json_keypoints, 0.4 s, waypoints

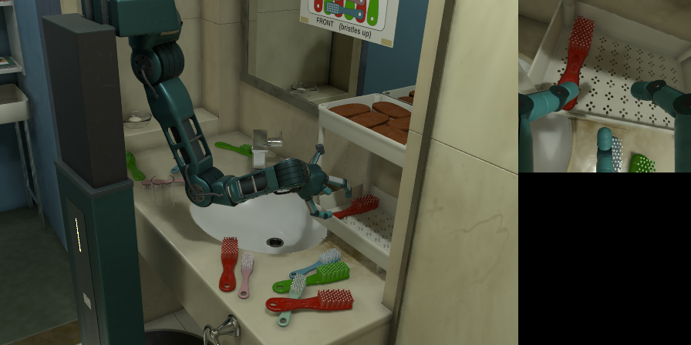R 413 -331 146, 74 -16 -65, -31 -94 -12, 65, tips 0 -41 153, 35 20 152, -35 20 153. Base. Camera -583 -1216 855, 57 70 -43, 78 -63 3
{"arm": {"points": [324.1, -311.0, 224.5, 426.1, -290.7, 151.1, 399.5, -371.0, 141.2], "thumb": [0.0, -40.9, 152.7], "index": [35.5, 20.5, 152.3], "middle": [-35.3, 20.4, 152.6]}, "base": [0.0, 0.0, 0.000]}

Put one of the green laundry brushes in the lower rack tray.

{"arm": {"points": [281.7, -250.9, 162.6, 383.8, -222.1, 92.0, 353.5, -298.5, 68.7], "thumb": [0.0, -41.0, 152.6], "index": [36.2, 21.0, 152.3], "middle": [-35.5, 20.2, 152.5]}, "base": [0.1, 0.0, 0.000]}
